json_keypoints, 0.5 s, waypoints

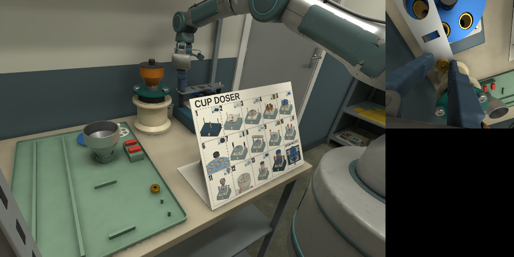R 755 97 159, -9 6 -99, -80 59 11, 36. Base. Camera -3 557 483, 70 -50 -50, -54 -84 8
{"arm": {"points": [765.7, 89.4, 278.4, 777.0, 80.3, 156.1, 732.6, 113.0, 162.2]}, "base": [0.0, 0.0, 0.000]}

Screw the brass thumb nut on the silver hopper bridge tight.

{"arm": {"points": [764.2, 88.4, 279.6, 777.8, 92.8, 157.3, 725.9, 74.1, 163.4]}, "base": [0.0, -0.1, 0.000]}
